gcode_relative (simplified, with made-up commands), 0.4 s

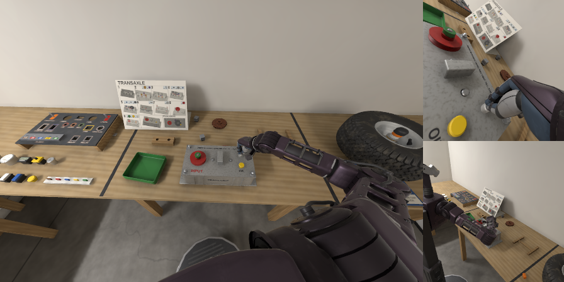R 434 -290 125, 2 1 -100, 99 15 2, 0, tips 13 39 103, 20 44 106, 5 43 104, -8 35 49, -18 34 45. Base. Head -20 50. Camera 115 -24 670, 61 -22 -76, -34 -94 0

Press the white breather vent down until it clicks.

G91 G1 X1.7 Y-1.1 Z18.3
